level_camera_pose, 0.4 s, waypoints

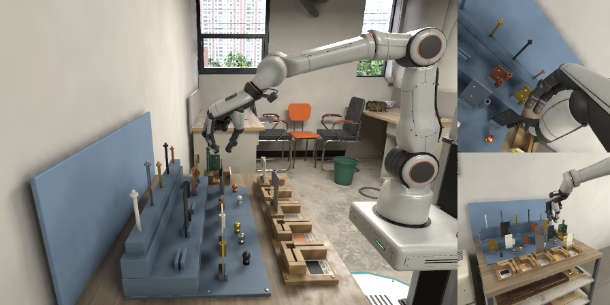R -20 238 863, -9 98 18, -100 -8 -4, 19, tips 21 46 176, 33 87 178, 9 86 178, -14 57 93, -30 56 83. Base. Camera 359, 0 29 96, 100 0 0
R495560466491598518400492496019t500500500i500500500m500500500r500500500l500500500 B500500500

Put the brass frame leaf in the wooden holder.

R474563463490598518401491495019l500500501
